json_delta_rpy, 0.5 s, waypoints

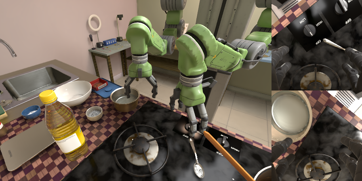R 452 -116 119, 0 0 -100, -64 77 0, 95, tips 19 -55 147, 18 55 147, -18 56 147, -18 -55 147. L 453 95 105, -7 5 -100, 55 84 1, 110, tips 18 63 147, 18 -63 147, -18 -62 147, -18 63 147. Base. Camera 797 192 444, -59 -58 -56, -68 74 -5

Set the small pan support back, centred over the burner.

{"done": true}
